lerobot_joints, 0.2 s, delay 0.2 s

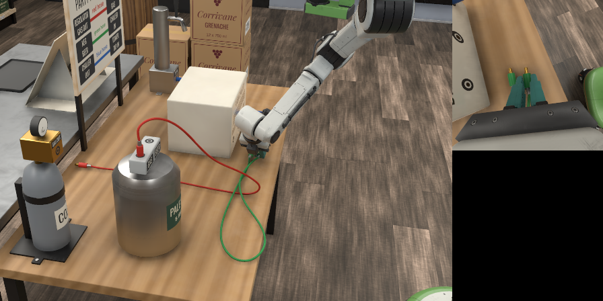R joints 61 58 -139 100 28 -90 -21, 687 -154 32, 4 -57 -82, -100 -7 0, 15. Torso joints 602. Base. Camera 98 1369 1016, 36 -78 -52, -90 -44 3
{"j1.pos": 60.5, "j2.pos": 58.2, "j3.pos": -138.7, "j4.pos": 100.1, "j5.pos": 27.7, "j6.pos": -89.7, "j7.pos": -20.8, "grip.pos": 16, "t1.pos": 602.5, "forward.pos": 0.0, "left.pos": 0.0, "turn_left.pos": 0.0}

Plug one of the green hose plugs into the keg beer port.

{"j1.pos": 62.2, "j2.pos": 62.5, "j3.pos": -131.8, "j4.pos": 113.8, "j5.pos": 34.1, "j6.pos": -92.4, "j7.pos": -25.4, "grip.pos": 0, "t1.pos": 602.5, "forward.pos": 0.0, "left.pos": 0.0, "turn_left.pos": 0.0}
